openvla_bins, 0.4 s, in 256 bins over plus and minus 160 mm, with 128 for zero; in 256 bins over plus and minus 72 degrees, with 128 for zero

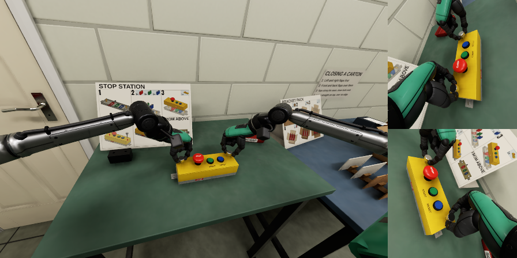R 141 91 507, -5 85 53, -82 -34 46, 6, tips 15 32 124, 16 62 125, 6 43 66, -10 40 59, -22 41 53. L -45 105 462, -6 85 53, -71 34 -62, 5, tips 12 -33 124, 20 -62 125, 7 -44 66, -10 -40 58, -21 -40 53. Base. Camera 1296, 5 -85 -53

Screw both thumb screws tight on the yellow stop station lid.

128 129 128 124 190 167 0 129 128 128 128 128 128 128 128 126 128 128 127 128 129 126 128 127 129 125 190 167 0 130 128 128 128 128 128 128 128 126 128 127 127 128 127 126 128 128 128
